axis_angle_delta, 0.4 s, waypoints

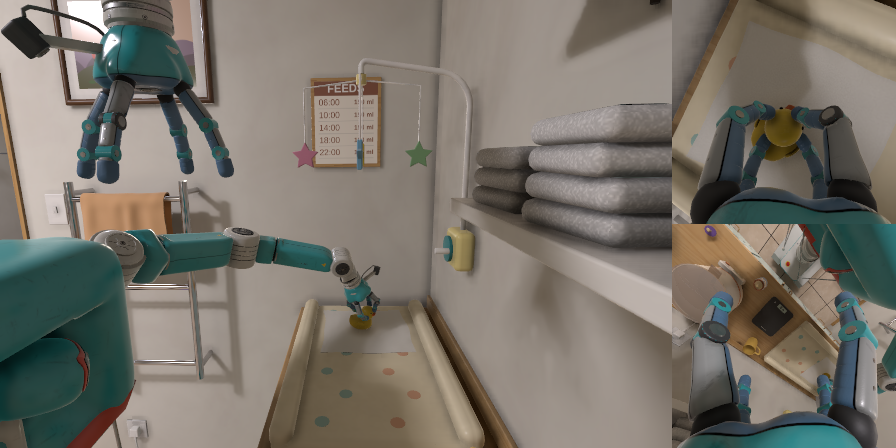R 291 9 1430, 0 0 -100, 0 100 0, 126, tips 0 -73 123, 72 0 123, 0 72 123, -72 0 123. L 548 716 954, 39 35 -85, 90 -36 26, 36, tips 0 20 122, 22 0 122, 0 -30 123, -28 0 122. Camera 489 -353 1440, -4 98 -19, 100 4 -1

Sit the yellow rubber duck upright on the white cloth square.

right position: 0.0 0.0 0.0
left position: 0.0 0.0 -0.2; gripper: 2.1; thumb: 0.0 -0.6 -0.3; index: -1.0 0.1 -0.4; middle: 0.2 1.1 -0.4; ring: 1.0 0.1 -0.3
